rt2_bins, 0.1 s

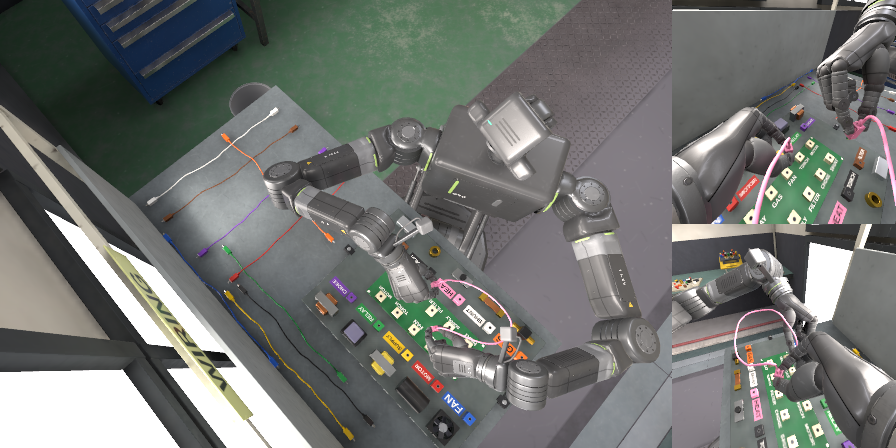R 390 -49 268, -32 54 -78, 86 51 0, 1, tips 16 34 124, 16 56 126, 7 45 62, -10 43 56, -22 42 51. L 476 -6 215, -52 -36 -78, -57 82 0, 1, tips 15 -36 124, 16 -58 126, 7 -45 63, -10 -43 56, -22 -42 51. Base. Camera 629 -180 1169, -31 -13 -94, -38 93 -1

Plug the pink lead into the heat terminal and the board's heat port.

0 122 142 113 127 128 140 255 128 127 129 128 130 129 128 128 128 128 128 128 128 128 128 125 143 123 127 128 121 255 128 128 128 128 128 128 128 128 128 128 128 128 128 128 128 128 128 128
